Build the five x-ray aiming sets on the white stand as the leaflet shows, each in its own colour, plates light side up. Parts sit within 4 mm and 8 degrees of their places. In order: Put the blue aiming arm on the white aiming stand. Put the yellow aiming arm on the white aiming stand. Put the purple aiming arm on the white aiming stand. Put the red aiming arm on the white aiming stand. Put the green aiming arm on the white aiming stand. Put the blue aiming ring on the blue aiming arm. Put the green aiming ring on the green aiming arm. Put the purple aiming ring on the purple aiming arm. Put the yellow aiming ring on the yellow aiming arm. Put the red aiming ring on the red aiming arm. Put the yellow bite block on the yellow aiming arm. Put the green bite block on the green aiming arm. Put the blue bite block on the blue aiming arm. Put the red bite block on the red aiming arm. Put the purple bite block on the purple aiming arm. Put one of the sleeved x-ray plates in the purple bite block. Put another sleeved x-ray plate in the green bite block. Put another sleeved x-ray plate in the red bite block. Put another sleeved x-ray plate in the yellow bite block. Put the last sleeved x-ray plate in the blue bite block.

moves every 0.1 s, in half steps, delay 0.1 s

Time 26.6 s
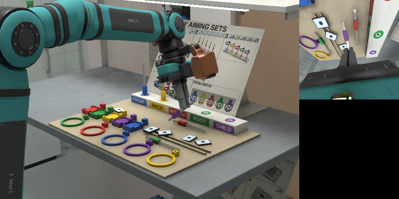C518 R519616584524590463573508568004

R554464475463498461500
R556464481463498461500
R560462487465498461500
R562462493463498459500
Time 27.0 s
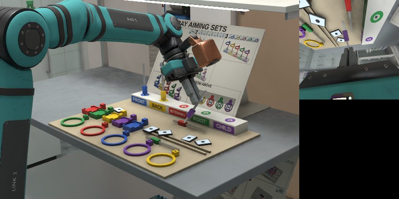C518 R527611581540576448574507567004

R564464501465500459500
R566468507465500459500
R566472513467500461500
R564478517469500462500
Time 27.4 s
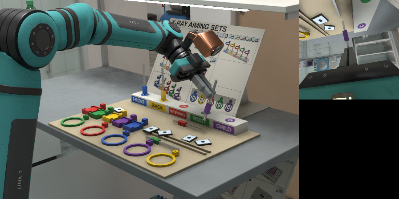C518 R537606581554555436575503566004

R556484519473500468500
R546492517480500474500
R530496510486500484500
hold
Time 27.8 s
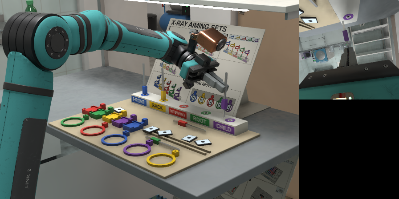C518 R546604584562534429575500566004

hold
hold
hold
R502502502
R506508504
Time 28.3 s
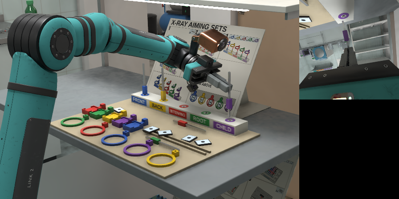C518 R547604584562532429575500566004

R506514504
R504520500
R502528498
R500536496
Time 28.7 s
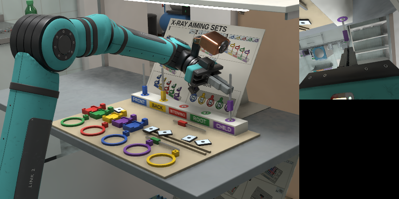C518 R548607585562532429575501566004

R500534498
R500528498
R498514496
hold
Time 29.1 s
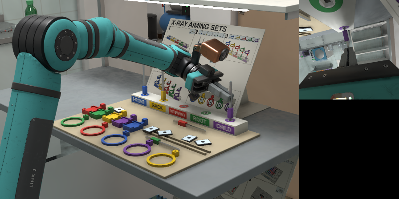C518 R548613585562533429575500566004

R498500496
hold
hold
R500498498500500500516
hold
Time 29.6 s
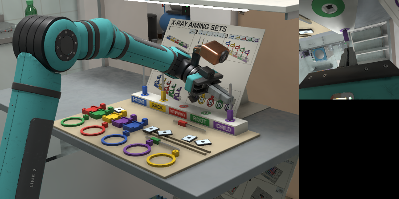C518 R548613585562533429575500566004

hold
hold
hold
hold
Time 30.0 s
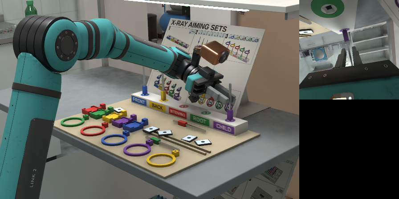C518 R548613585562533429575500566020

R484484514508500508500
R468474531514500514500
R459472537524498524500
R458482531528498530500
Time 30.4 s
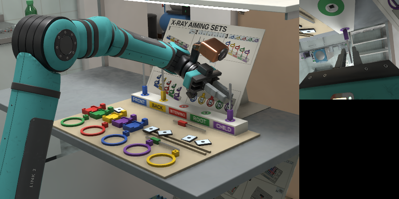C518 R544610590560543432575501566020

R464498515535498533500
R470510500537498537500
R474518490537498537500
R474520482537498539500
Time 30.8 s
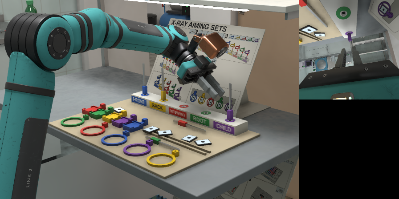C518 R540612591551563441574503567020

R476522478537500539500
R476526478537502539500
R478526480537502539500
R478526482537502539497
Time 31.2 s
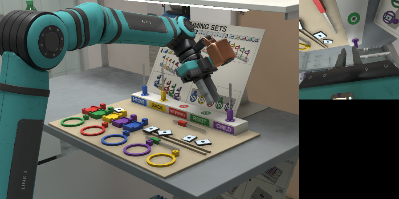C518 R536617587533584458573505568020

R476524488537502539500
R474522490537504539500
R472522496539504537500
R472522498539504537500
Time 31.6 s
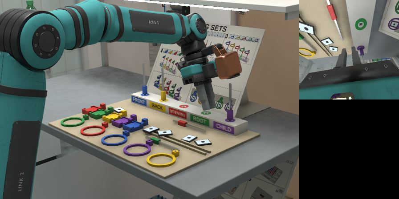C518 R532620586516595473573507568017

R470520502541504535500
R468516507543504533500
R466516509543506531500
R466514511543506531500
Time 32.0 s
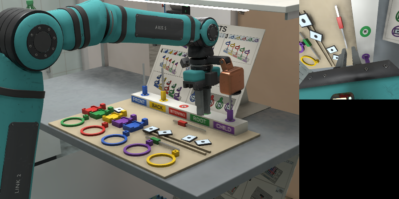C518 R527624588496600498574505567017

R466514513542506529500
R470512512540504527500
R472510510534504521500
R480506508528504518500
